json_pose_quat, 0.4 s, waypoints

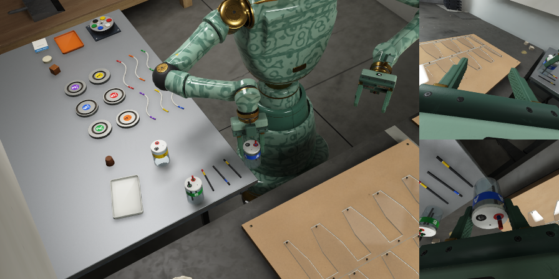R 466 -375 120, 27 -8 -96, 32 95 1, 55. L 551 9 204, 64 -74 -20, -75 -66 1, 76. Camera 1481 -888 1468, -62 23 -75, 43 90 -8
{"right": {"position": [0.466, -0.375, 0.120], "rotation": [0.144, 0.162, 0.976, -0.018], "gripper": 0.055}, "left": {"position": [0.551, 0.009, 0.204], "rotation": [0.264, 0.708, -0.318, 0.573], "gripper": 0.076}}

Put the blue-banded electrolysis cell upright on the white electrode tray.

{"right": {"position": [0.414, -0.515, 0.114], "rotation": [0.134, 0.371, 0.918, -0.049], "gripper": 0.046}, "left": {"rotation": [0.263, 0.708, -0.318, 0.573]}}
